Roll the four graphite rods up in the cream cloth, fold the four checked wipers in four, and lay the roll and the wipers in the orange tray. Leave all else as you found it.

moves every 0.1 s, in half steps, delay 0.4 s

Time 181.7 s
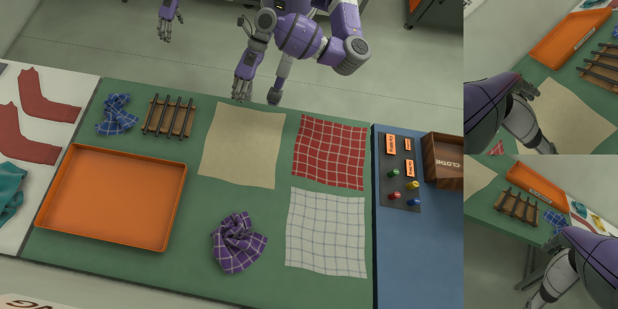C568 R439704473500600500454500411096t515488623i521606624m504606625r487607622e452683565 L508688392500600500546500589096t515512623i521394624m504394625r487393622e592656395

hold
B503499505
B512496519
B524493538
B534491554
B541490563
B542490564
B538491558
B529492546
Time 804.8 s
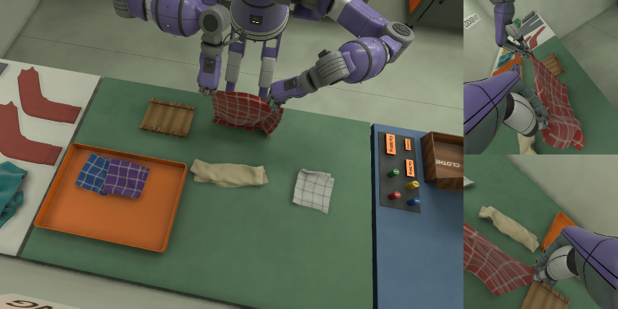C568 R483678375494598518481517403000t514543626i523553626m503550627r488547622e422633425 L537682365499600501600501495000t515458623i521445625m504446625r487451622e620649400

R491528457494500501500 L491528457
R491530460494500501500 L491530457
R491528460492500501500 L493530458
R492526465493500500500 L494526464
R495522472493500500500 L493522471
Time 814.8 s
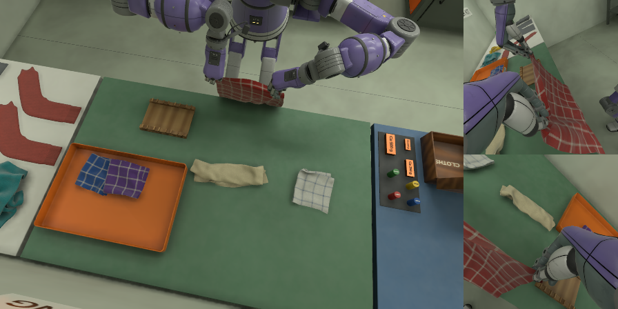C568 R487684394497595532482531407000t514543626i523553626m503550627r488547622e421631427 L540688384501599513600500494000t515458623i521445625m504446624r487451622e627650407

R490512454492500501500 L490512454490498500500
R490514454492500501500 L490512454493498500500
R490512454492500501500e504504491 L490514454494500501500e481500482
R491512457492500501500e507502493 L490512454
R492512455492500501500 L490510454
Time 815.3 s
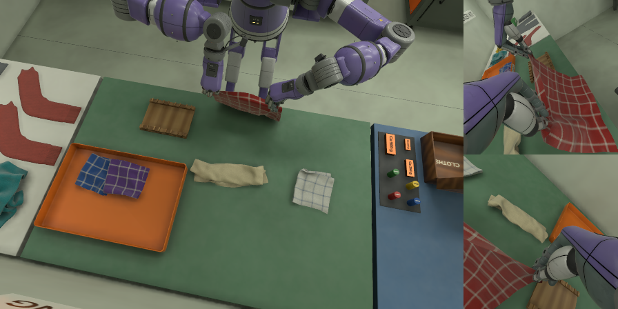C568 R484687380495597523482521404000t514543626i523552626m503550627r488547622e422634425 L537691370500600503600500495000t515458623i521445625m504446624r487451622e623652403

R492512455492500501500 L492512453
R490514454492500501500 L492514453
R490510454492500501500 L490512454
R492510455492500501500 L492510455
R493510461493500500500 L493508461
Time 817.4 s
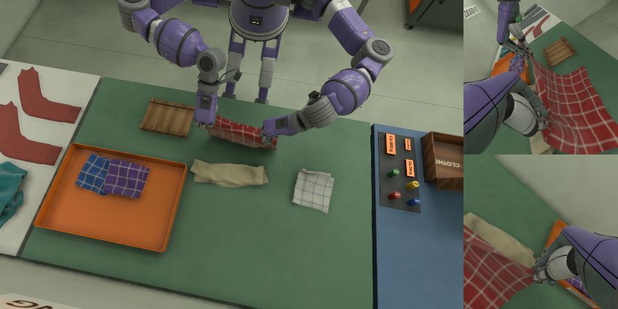C568 R479695355493599509481507402000t514543626i523552626m503550627r488547622e426639420 L533699345499600500600501494000t515458623i521445625m504446624r487451622e608656393

R509538516486504502500 L505532506500504500500e505508503
R511530527482504505500 L507526515498504499500
R512526538478504504500 L512522525498504499500
R515522545476504503500 L513520534500504500500
R516526548476504503500e501520498 L513522534502504501500
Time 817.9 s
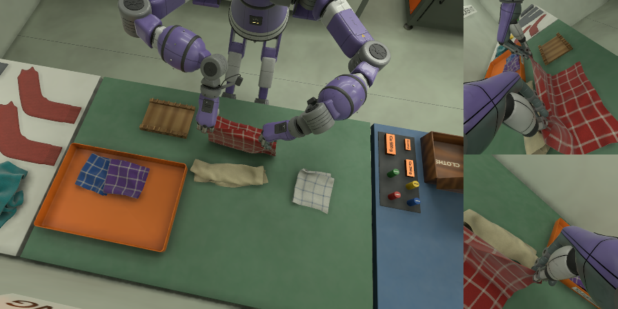C568 R481704356491600501479499402000t514543626i523552626m503550627r488547622e426644419 L533707345499600500600501491000t515458623i521445625m504446624r487451622e608659393

R515526545479502502500 L512522532500504500500
R513528541481502503500 L511526530500504500500
R511530540481502503500 L510526531
R511532537482502502500 L509526529502502501500
R511534537482502502500 L509528529501504498500
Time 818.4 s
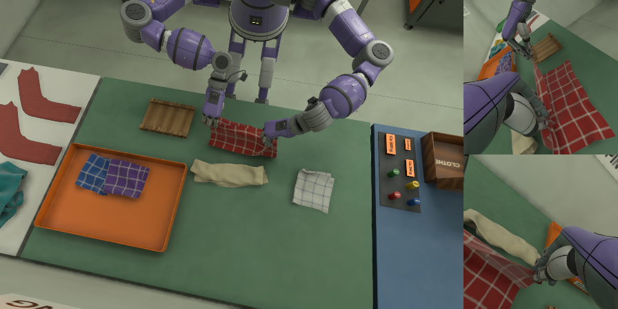C568 R484710366488598482476480405000t514543626i523552626m503550627r488547622e425650420 L536712352499600500599501488000t515458623i521445625m504446624r487451622e613661397

R510534534482502502500e520538489 L509530526500504500500
R510536534480502501500e524540490 L509532526500504500500
R510536531480502501500 L510534524500504500500
R510538531482500502500 L508536523500506500500
R508542527483500503500 L507538522
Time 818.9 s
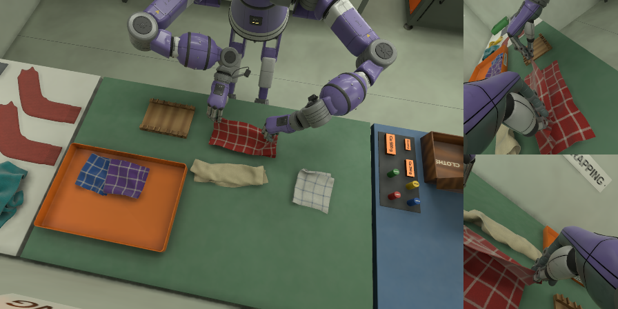C568 R487719376486592465475462411000t514543626i523552626m503550627r488547622e428660418 L539720360500600500599500485000t515458623i521445625m504447624r487451622e618664401

R507540525484500501500 L505534518e505506506
R505538521486500502500e511556512 L504530515
R504530515490500503500e502556521 L502524511500502500500
R502526511e498544520 L501520508
R500518507496500502500e500528514 L502512504
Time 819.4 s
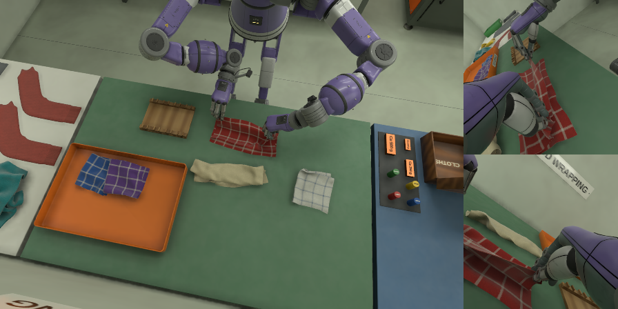C568 R489728383485585450475448419000t514543626i523552626m503550627r488547622e434672417 L541730366500600500598500481000t515458623i521445625m504447624r487451622e620667403

Re499516509 L502506501
hold
hold
hold
hold
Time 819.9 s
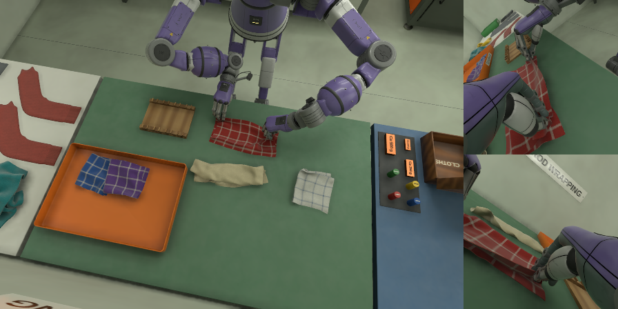C568 R490734385483582445476443421000t514543626i523552626m503550627r488547621e435682421 L541734368500600500598500480000t515458623i521445625m504447624r487451622e621668404

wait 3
R502500501 L499496502
Re496508509 L500492503
R500498503 L501488506
R499498504e492514514 L501488508
R501498508e492516514 L501492513
R501500508e494516513 L501496516
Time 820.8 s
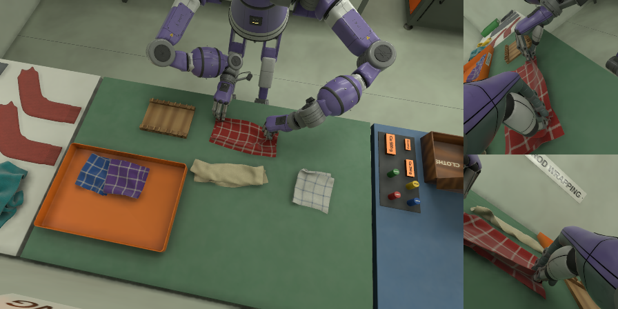C568 R490734385483582445476443421000t514543626i523552626m503550627r488547622e434683422 L541733368500600500598500480000t515458623i521445625m504447624r487451622e621668404

R501500506e496514512 L502502514
R501502506e495516514 L503510510
Re495514514 L500514503
R500502503 L500516497
R500502500e496510512 L497512493
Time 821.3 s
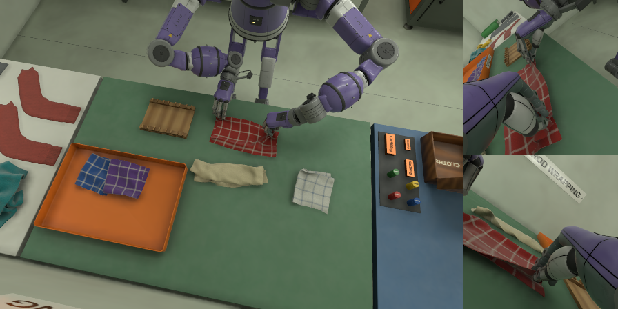C568 R490733387483582446476443421000t514543626i523552626m503550627r488547622e433686425 L542731371500600500598500480000t515458623i521445625m504447624r487451622e623667405

Re495512514 L499508492
hold
hold
hold
hold
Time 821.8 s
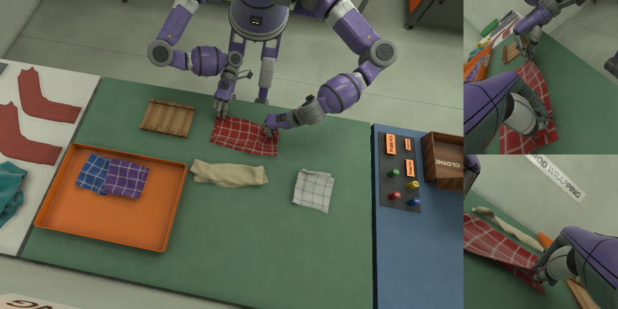C568 R490734387483582446476443421000t514543626i523552626m503550627r488547621e432689428 L541735370500600500598500481000t515458623i521445625m504447624r487451622e622668405

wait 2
R500500503t502518494e498506506 L503500500
R500498503t501511496i498492497m501498497r500505501e496510512 Lt501499499i500502499m500498500r500495500
R501498506t501497499i498504500m501510500r499514502e495512514 L504502501t500510501i500493500m500489501r499486501
Rt501488499i499512500m501514500r499517500e496512512 L506502499t500518502i500485500m500483501r500481501
R500500503t501484498i499515499m501513499r501512499 Lt500518502i500484501r501487500
R500498503t501485499i499513499m501510499r501508499e495512514 L504500498i500490500m500492500r501492499
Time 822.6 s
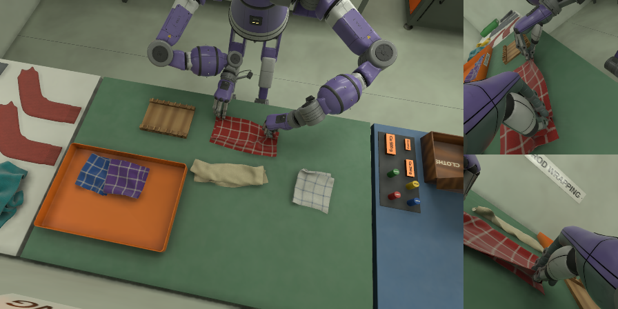C568 R490733388483582445476443421000t514542626i523552626m503550627r488548622e431691430 L542735370500600500598500480000t515458623i521445625m504446624r487450622e622668405

R501498506t500493499i499506499r500505500e496514517 L506500499r500495499
R501498506t500498500i500501500m500503500e496514517 L506500499
R500498503e498510513 L506500499
R500498503e498510513
Re498512513 L506500499
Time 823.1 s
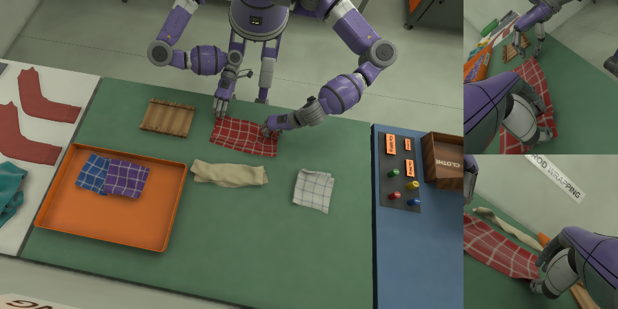C568 R490733389483582445476443421026t515526624i521568625m504567625r487567622e430694433 L543735370500600500598500480034t515477625i521429625m504429625r488430622e623669406

R501500506
R501498506e498512513 L506500499
Re499512516 L503498500
R500492503 L503492500
R500484503e496506512 L500484500
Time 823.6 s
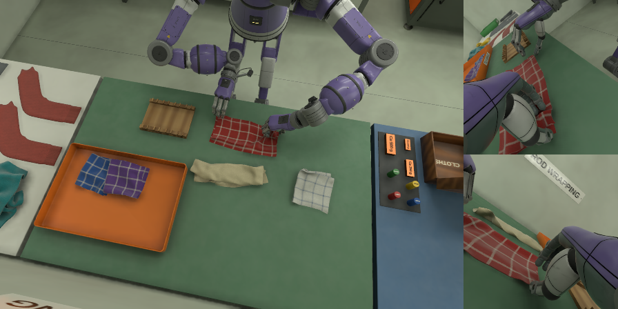C568 R491733390483582445476443421026t515526624i521567625m504568625r487568622e430697436 L544735370500600500598500480034t515478625i521429625m504429625r487428622e623668406

R500474503e496510517 L500476500
R500470503e497512518 L500470500
R501462506e499512516 L501460498
R499460504e501512513 L501458498
R500472503e501508508 L500472500
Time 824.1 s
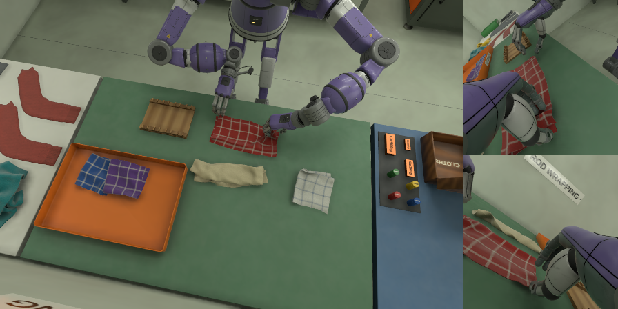C568 R491729391483582446476443421026t515526624i521567625m504568625r487568622e429699440 L545732370500600500598500480034t515478625i521429625m504429625r487428622e624667406

hold
hold
hold
hold
hold
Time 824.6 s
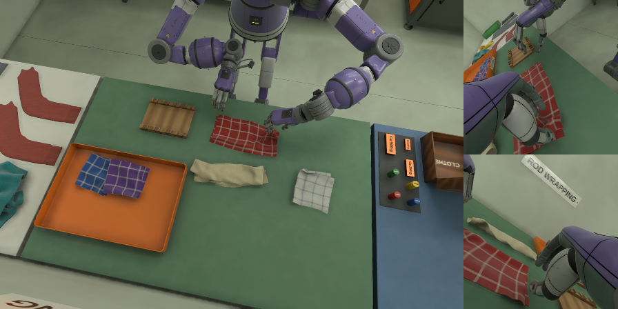C568 R491722391483582445476443421026t515526624i521567625m504568625r487568622e430701442 L545724370500600500598500480034t515478625i521429625m504429625r487428622e625664407

R497498493501496498500t500494500i500506500m500506500r500506500 L497498500t500505500i500496500m500495500r500495500
R498496486504494498500t500489500i500512500m500511500r501511500e486494510 L493496503t500508500i500493500m500492500r500492500
R494494477508490499500r500510500e480492515 L489492502
R495494469511484498500i500506500e473482511 L486488502500502500500m500497500
R493492461512480496500e464464502 L482486502500504500500
R494490457514476498500e462454495 L479484502
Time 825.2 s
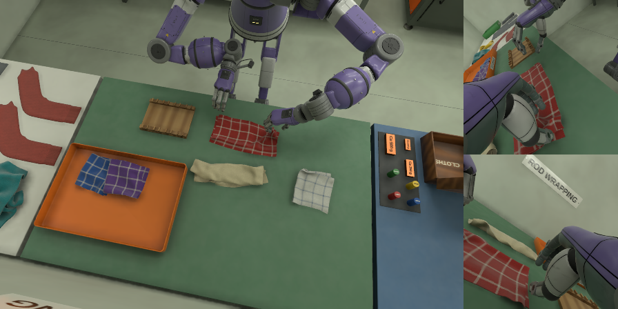C568 R491721390485583447478445420042t515519624i521576625m504576625r487576622e428700443 L544724370500600500598500480045t515483625i521423625m504423625r487423622e625664406

R494490457514474498500e462450495 L479486502500502500500
R495492462514474498500 L479490505500502500500
R497494466516474499500 L481492503500502500500
R497496469514474500500 L481496503500502500500
R501498471514474500500 L482500502500502500500
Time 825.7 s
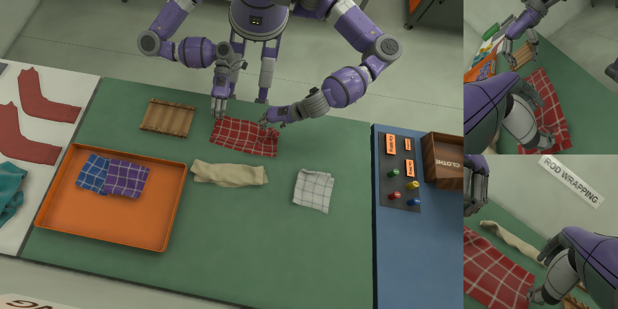C568 R490720380496589455494455411048t515515624i521579625m504579625r487579622e420692443 L539720371500600500598500478049t515485625i521422625m504421625r487421622e622664404

R502498472514474500500 L483500503500502500500
R504498476514472500500 L485500504
R506500477513472502500 L485502504500502500500
R506500477513472502500 L485502504
R509500477512474504500e498464479 L486502502
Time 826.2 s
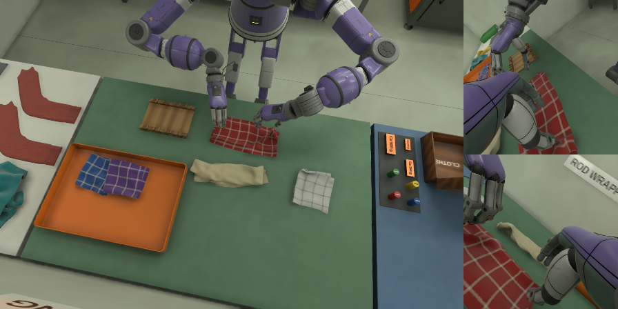C568 R490719373505595468516467407048t515515624i521579625m504579625r487579622e415682442 L535720371500600500597500477049t515485625i521422625m504421625r487421622e619664402

R509500477512474504500 L486502502
R510500478512472504500 L486502502500502500500
R511500481511472505500 L486504502
R513500482511472505500 L486504502
R514500483511474505500 L487504505
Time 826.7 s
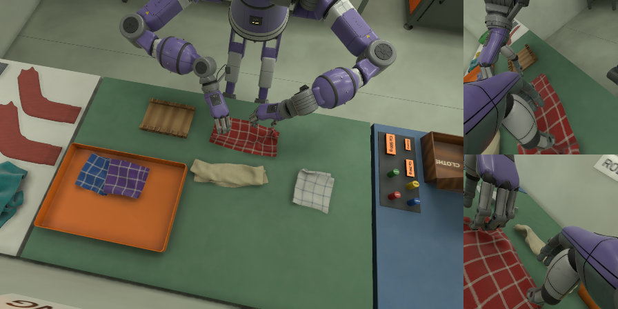C568 R492720367508598481539479410048t515515624i521579625m504579625r487579622e414673438 L531720372500600500597500476049t515485625i521422625m504421625r487421622e617664400

R515500481508472506500 L485502504
R514502483507472505500 L485502504500502500500
R516502484507472505500 L486504502e490496493
R518502485505472506500 L486506502
R520502485505470506500 L483504503
